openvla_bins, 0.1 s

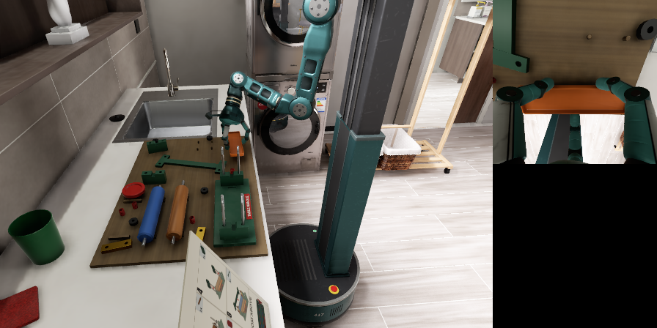R -57 -95 1243, 0 83 56, 40 -51 76, 75, tips 0 -46 152, 40 23 152, -38 22 152. Base. Camera 672, -2 -83 -56

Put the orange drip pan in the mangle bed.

113 116 118 129 124 134 104 128 128 128 128 128 128 128 128 128 128 128 128
